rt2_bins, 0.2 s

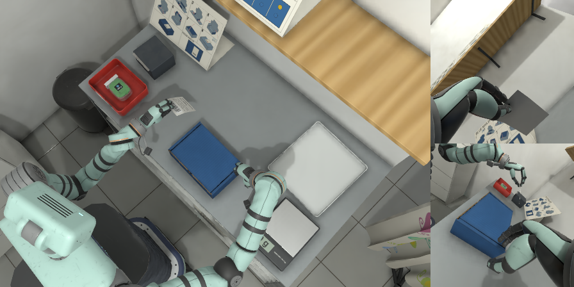R 569 -152 124, -8 2 -100, 16 99 1, 36, tips 13 15 104, 18 64 106, 3 64 105. L 554 187 176, 83 0 -56, -56 0 -83, 0, tips 13 -35 104, 18 -45 104, 3 -45 105. Base. Camera 305 -369 1511, 19 25 -95, 73 -68 -3

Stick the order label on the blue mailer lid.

0 128 128 128 128 128 128 141 128 128 128 128 128 128 128 128 128 121 92 127 128 128 130 255 128 128 128 128 128 128 128 128 128 128 128 128
